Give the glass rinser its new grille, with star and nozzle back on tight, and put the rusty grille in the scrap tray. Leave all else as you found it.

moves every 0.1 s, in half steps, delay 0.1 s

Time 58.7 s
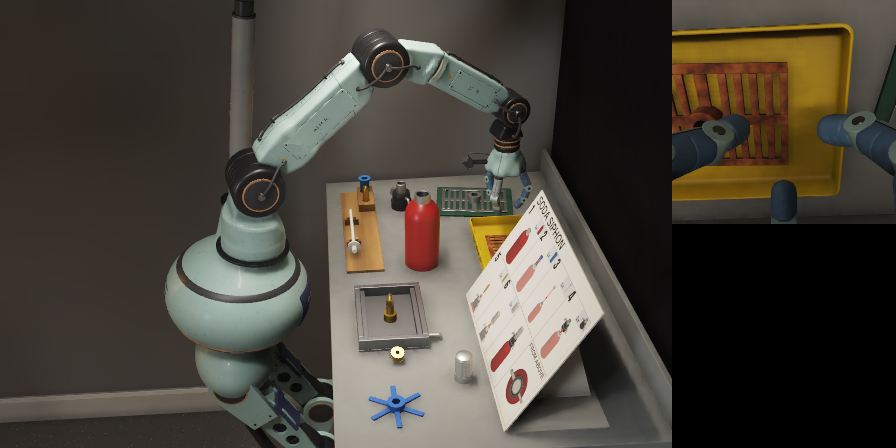C531 R584756687500600500552500586049t500468647i528516646m472516646e511653663

R478502596
R478502596
R476502597
R477512592
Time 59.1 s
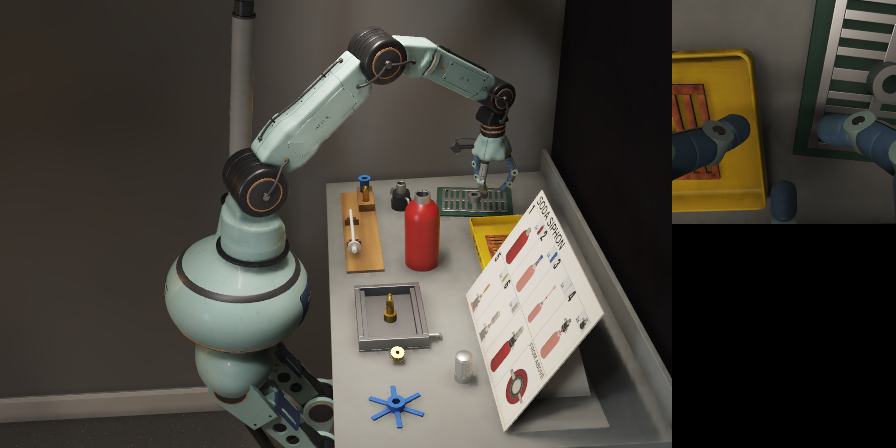C531 R579756708500600500552500586049t500468647i528516646m472516646e509656673

R480524587
R485544563
R492554536
R498534513
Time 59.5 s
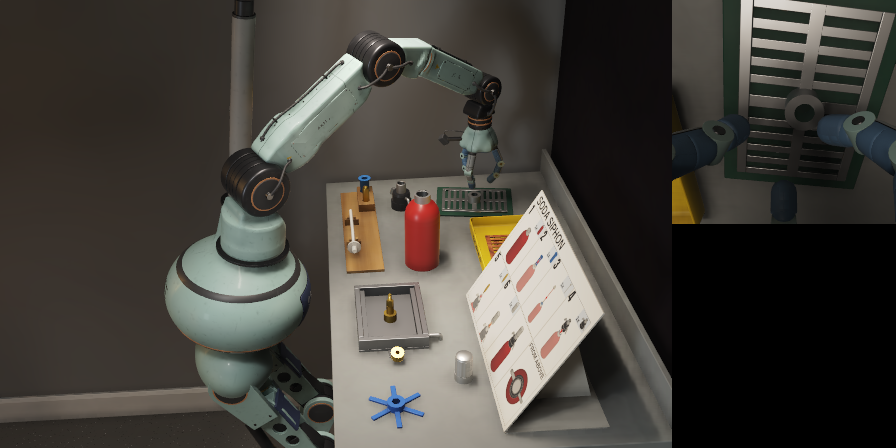C531 R574761726500600499552500586049t500468647i528516646m472516646e510662683

R499510502
hold
hold
R502520506
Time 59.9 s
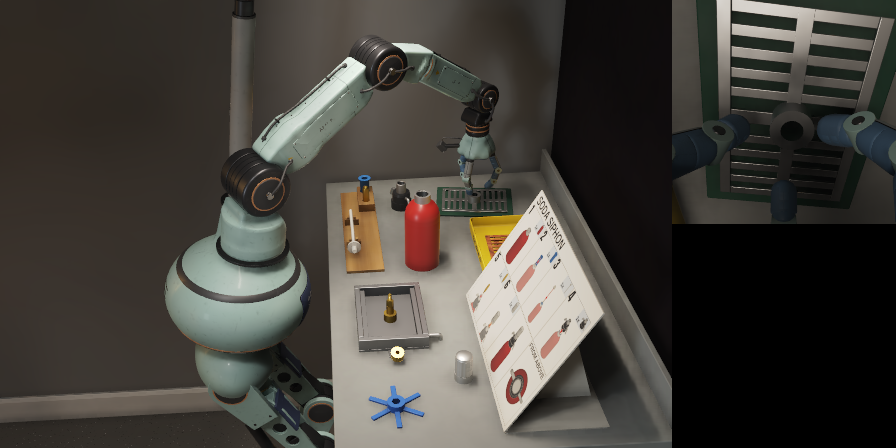C531 R574765728500600500552500586049t500468647i528516646m472516646e510664684

R503536510t500506499i496498500m504498500
R502536508
R501526502t500505500
R498514499t500504500i496498500m504498500
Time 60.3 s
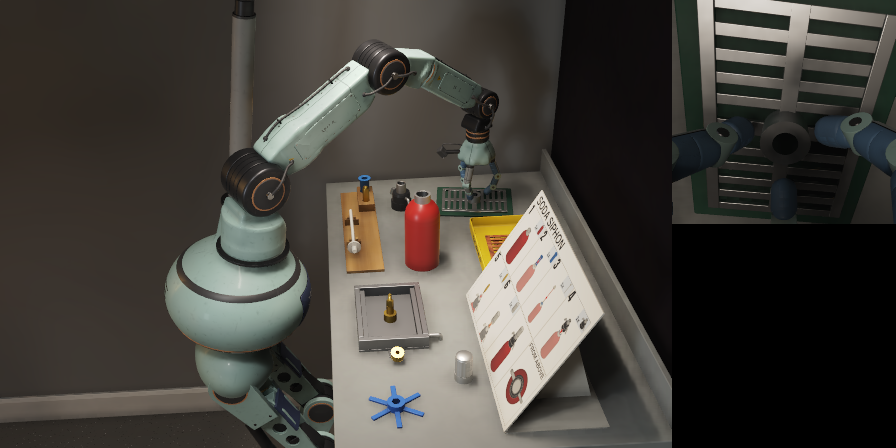C531 R574770729500600500552500586045t500470646i527515646m473515646e512668686

Rt500504500i496498500
Rt500505500i496498500m503498500
Rt500504500i496498500m503498500
Rt500504500i496498500m503498500
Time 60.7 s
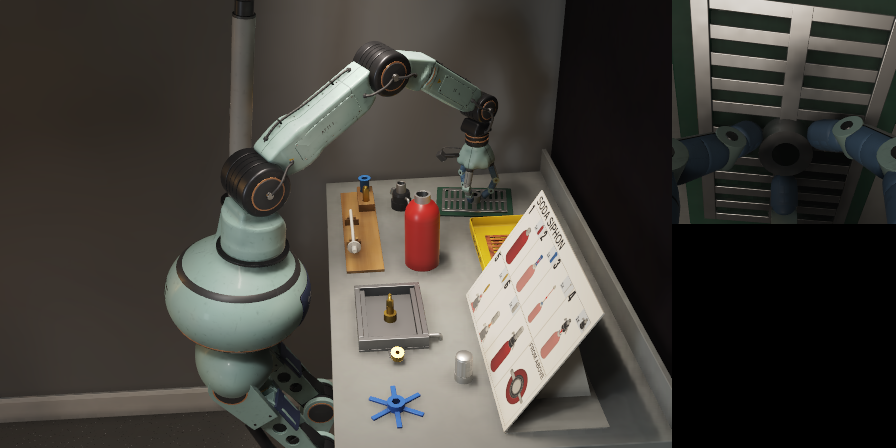C531 R574773729500600500552500586033t500477646i522512646m478513646e512668686

Rt500499500i501500500m504498500
R501498502t500506498i492495497m507496497
R501488502t500516493i480488489m519489490
R500474500t500520490i476486486m522487487
R500462500t500521489i474485484m524486485
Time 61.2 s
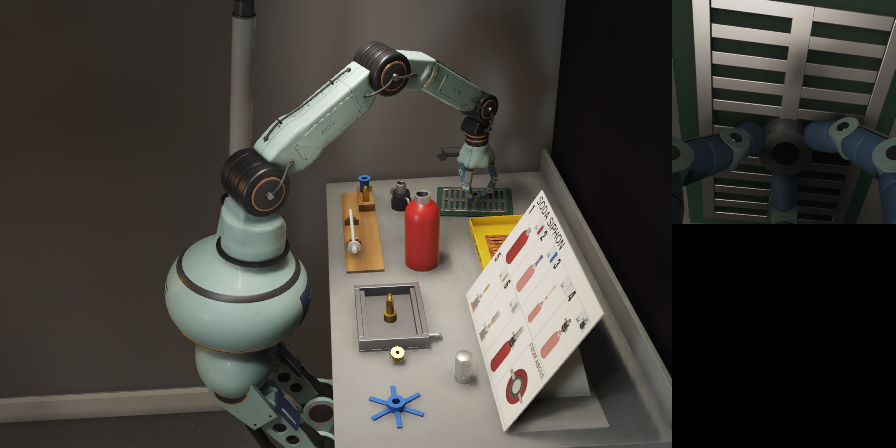C531 R574772729500600500552500586028t500479646i520511646m480511646e512668686

R500454500i475485484
R500450500t500522488i473483481m527485482
R500454500t500524486i470481478m530483479
R500472500i471481479
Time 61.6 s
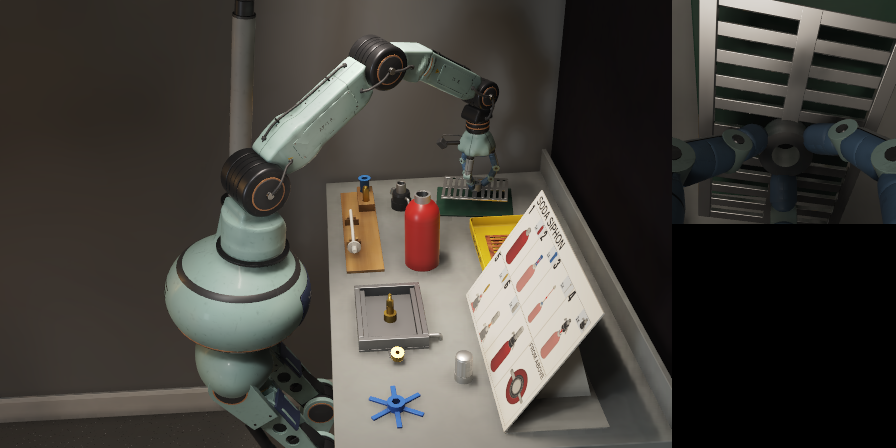C531 R574763729500600500552500586027t500480646i518512646m481511646e510663684

hold
hold
hold
R495464489500508500500
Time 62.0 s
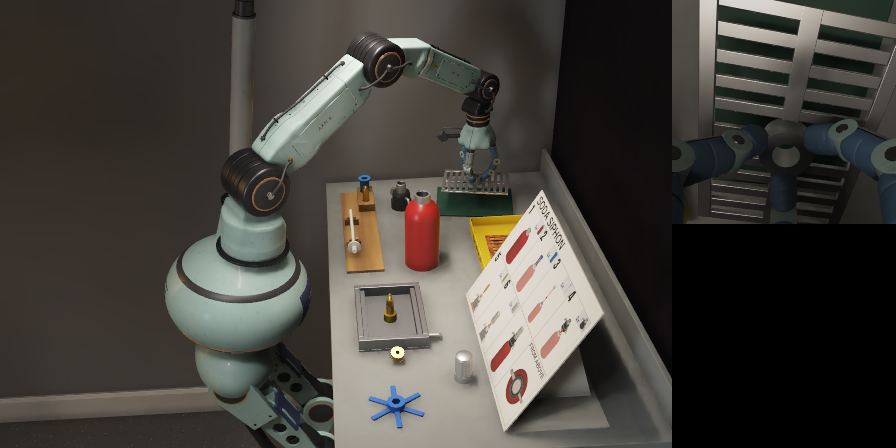C531 R574759729500600500552500586026t500480645i518511646m481511646e509662684

R488428474500516500500
R476414455500522500500
R467418439501524502500
R465422429501524502500
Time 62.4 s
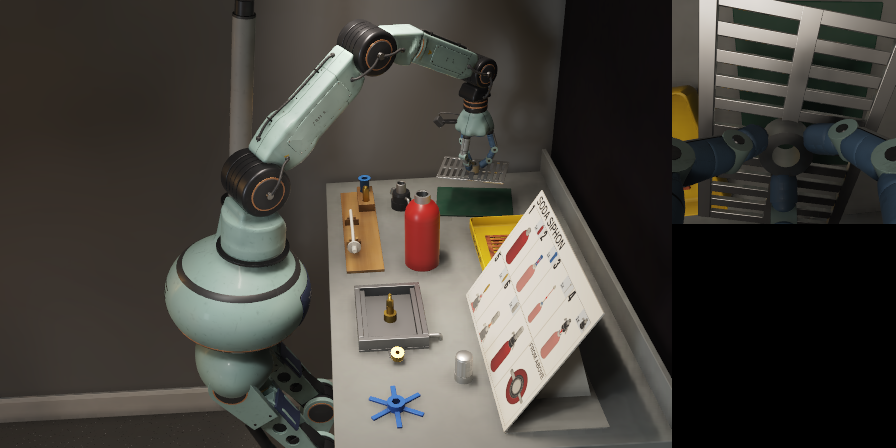C531 R570745722500600500562500578026t500480645i519511646m481511646e504653679

R464426425498526501500
R462430426498526501500
R461432422498524501500
R459444418499524502500
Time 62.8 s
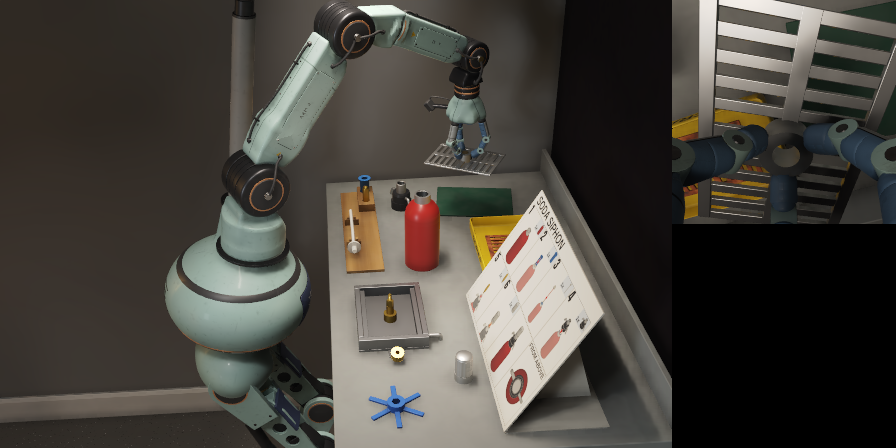C531 R562729706501600500576499565026t500480645i519511646m481511646e493639667

R456456413501524502500
R454468407500524500500
R450478402498526501500
R450490402498526501500
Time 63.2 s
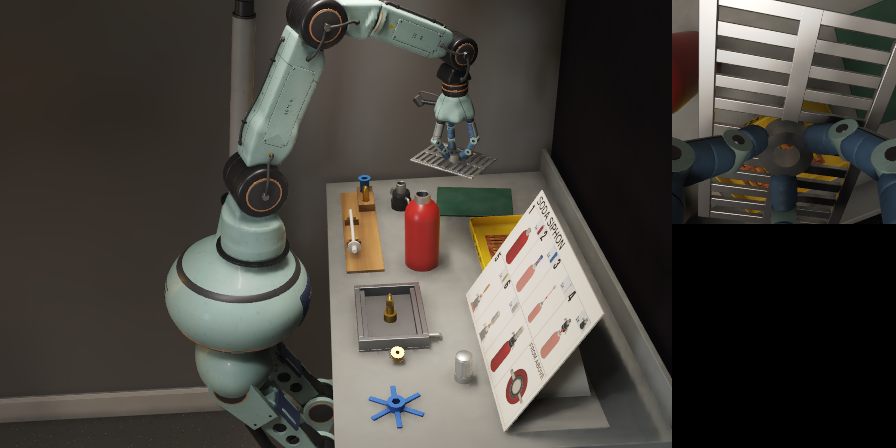C531 R552721686501600501587499550026t500480645i519511646m481511646e479629656

R451496404498524501500
R451498404499524502500
R450498402499526502500
R450500400498526501500
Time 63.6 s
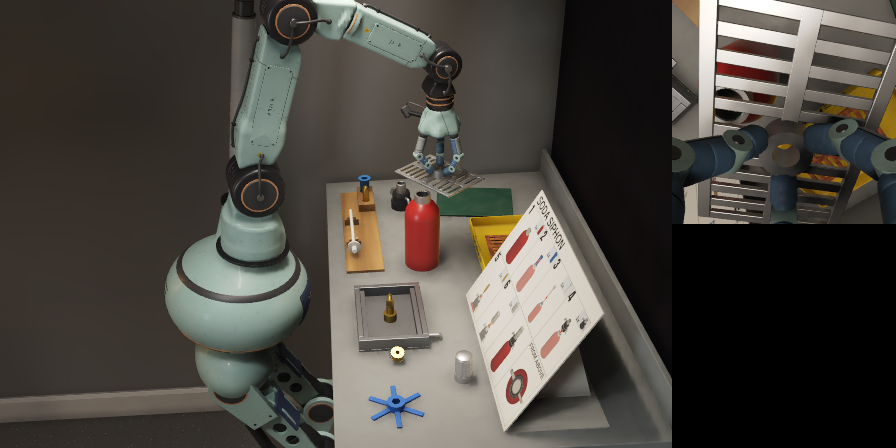C531 R541720665500600501595500533026t500480645i518511646m481511646e466623648

R450500402498524501500t500523487i471480479m530484479
R451498404498524501500
R450498400498524501500
R450500402498524501500
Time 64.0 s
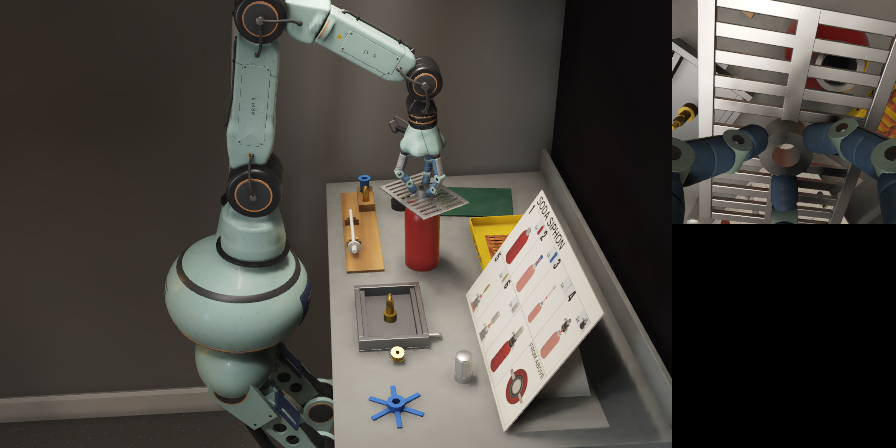C531 R530720643501600501599499514026t500480646i519511646m481511645e454621645

R451506404498524501500
R452524406499526502500
R456542413499524502500
R464562427498524501500
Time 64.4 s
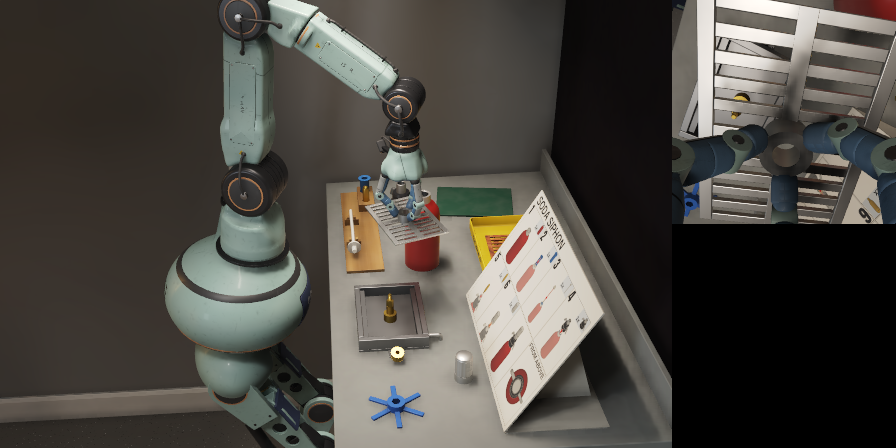C531 R520723625500600501600500497026t500480646i519511646m481511645e448620647

R469580438498524501500
R475592449498524501500
R479594458498524501500
R484588467498520501500
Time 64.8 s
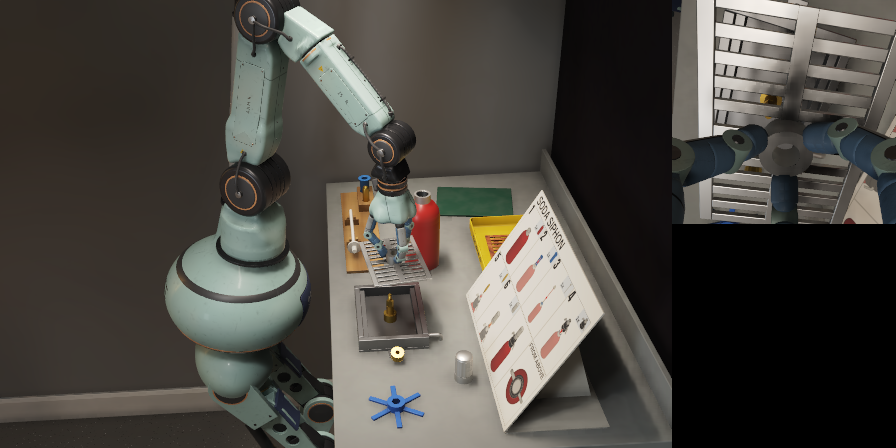C531 R513742610500600501597500477026t500480646i519511646m481511645e456621643

R489570476498512501500
R495538489498506501500
R497514497
R498500501
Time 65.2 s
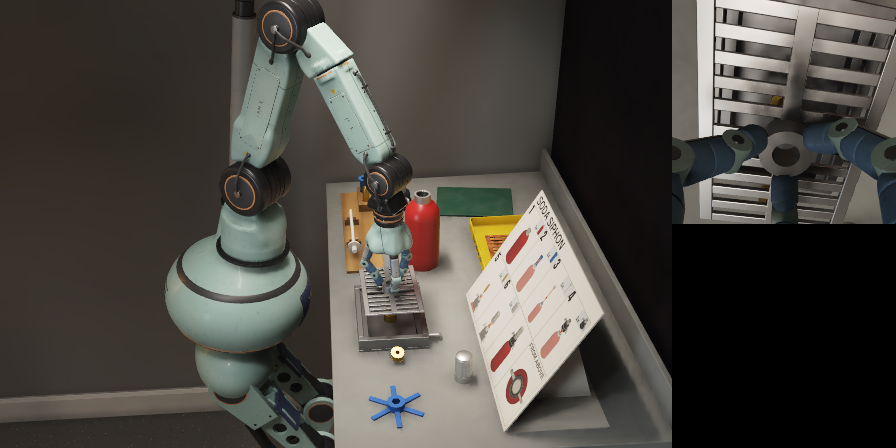C531 R511755606500600500595500469026t500480646i519511646m481511645e468624636

hold
R500500500
R502512499502502499500
R502524499502504501500
